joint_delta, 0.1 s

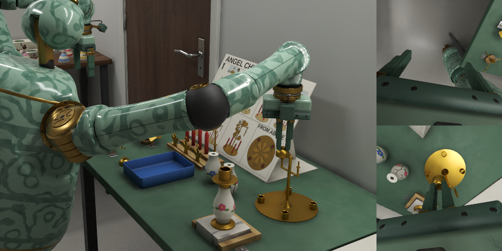R joints 139 53 -113 74 -115 121 -74, 591 -411 158, 0 -1 -100, 78 -63 0, 11. L joints 27 134 4 121 164 -96 54, 390 366 202, 0 0 -100, 0 -100 0, 110. Torso joints 164. Base. Camera -239 -1266 636, 51 79 -35, 84 -54 1

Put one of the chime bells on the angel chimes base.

R494502502503501493505490 B500500500
